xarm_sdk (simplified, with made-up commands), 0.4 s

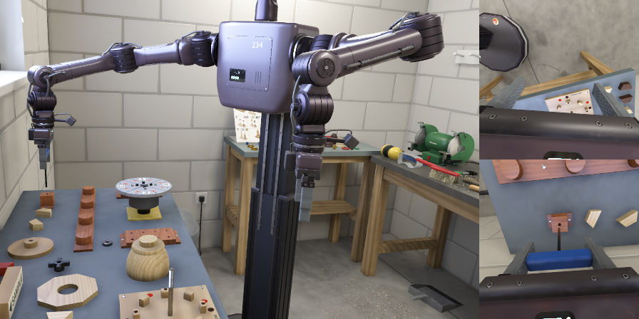R 485 -563 159, 1 -1 -100, 59 81 0, 79. L 439 379 253, 0 0 -100, 84 54 1, 110. Base. Camera 1192 745 552, -79 -56 -25, -59 80 7
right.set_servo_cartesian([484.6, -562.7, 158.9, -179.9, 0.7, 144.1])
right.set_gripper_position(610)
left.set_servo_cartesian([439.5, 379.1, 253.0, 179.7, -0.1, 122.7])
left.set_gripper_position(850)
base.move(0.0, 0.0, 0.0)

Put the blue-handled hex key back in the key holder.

right.set_servo_cartesian([484.0, -560.8, 148.6, -179.9, 0.7, 144.1])
right.set_gripper_position(535)
left.set_servo_cartesian([439.0, 379.3, 253.1, 179.7, 0.0, 122.7])
base.move(0.1, 0.0, 0.0)
